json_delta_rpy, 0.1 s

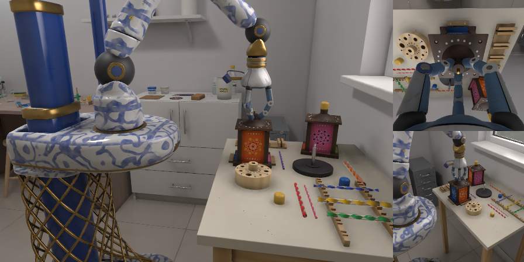R 459 132 156, 0 1 -100, 50 87 1, 18, tips 0 -17 146, 15 8 146, -15 8 146. Base. Camera 463 -757 363, -20 94 -28, 98 21 -2

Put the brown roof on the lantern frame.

{"arm": {"position": {"x": 0.0, "y": 0.0, "z": -1.3}, "grip": 0.02}}
